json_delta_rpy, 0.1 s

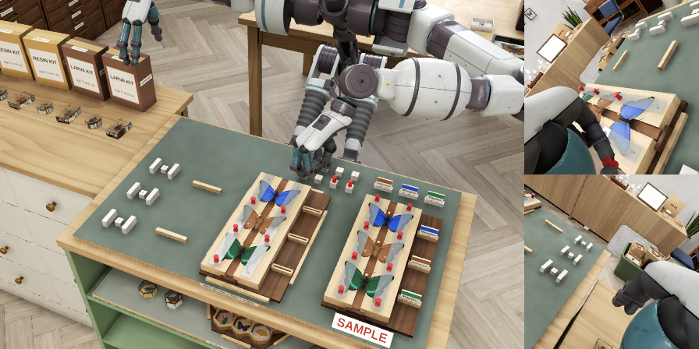R 540 -428 233, 0 0 -100, 100 0 0, 119, tips 21 -14 152, 30 130 154, 6 130 155. L 711 130 84, 16 10 -98, -85 52 -8, 0, tips 24 -44 133, 27 -70 134, 9 -54 80. Base. Camera 1681 392 988, -69 -28 -67, -38 93 0

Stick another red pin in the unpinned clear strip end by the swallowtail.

{"left": {"position": {"x": 23.3, "y": -3.2, "z": 2.4}, "rotation": {"roll": 0.0, "pitch": 0.1, "yaw": 0.9}}}
